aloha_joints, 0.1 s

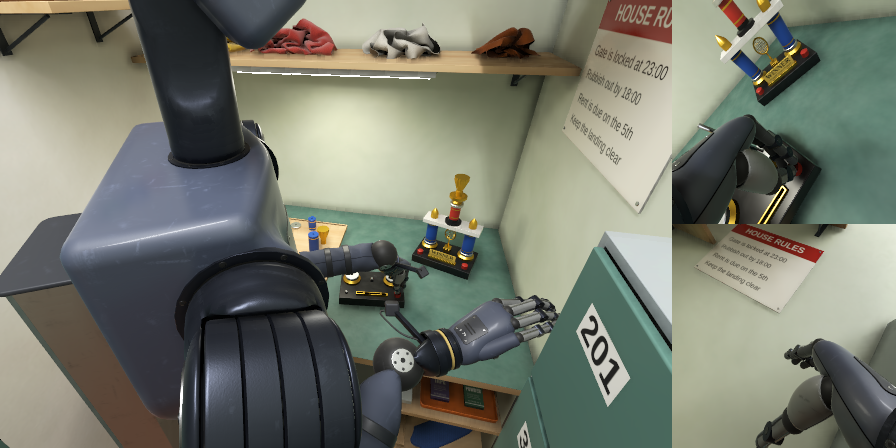R joints -11 13 -38 128 -70 -45 63, 469 -83 1138, 84 -2 -54, 54 -2 84, 96, tips 15 -12 123, 21 106 124, 4 106 125, -13 107 122, -28 104 102. L joints -3 14 -7 98 -16 -70 54, 471 316 863, 0 0 -100, -76 -65 0, 0, tips 15 -39 124, 24 -51 126, 6 -52 125, -10 -40 66, -21 -39 60. Torso joints 879. Base. Camera 78 -361 1602, 24 80 -55, 96 -29 -1
[-0.047, 0.246, -0.128, 1.712, -0.274, -1.224, 0.947, 0.00, 0.015, -0.039, 0.124, 0.024, -0.051, 0.126, 0.006, -0.052, 0.125, -0.010, -0.040, 0.066, -0.021, -0.039, 0.060, -0.186, 0.223, -0.668, 2.238, -1.226, -0.784, 1.106, 1.00, 0.015, -0.012, 0.123, 0.021, 0.106, 0.124, 0.004, 0.106, 0.125, -0.013, 0.107, 0.122, -0.028, 0.104, 0.102, 0.879, 0.000, 0.000, 0.000]

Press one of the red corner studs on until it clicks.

[-0.046, 0.244, -0.128, 1.700, -0.277, -1.213, 0.951, 0.00, 0.015, -0.042, 0.124, 0.024, -0.051, 0.125, 0.006, -0.050, 0.125, -0.010, -0.040, 0.066, -0.021, -0.039, 0.059, -0.186, 0.223, -0.668, 2.237, -1.226, -0.784, 1.106, 1.00, 0.015, -0.012, 0.123, 0.021, 0.106, 0.124, 0.004, 0.106, 0.125, -0.013, 0.107, 0.122, -0.028, 0.104, 0.102, 0.879, 0.000, 0.000, 0.000]
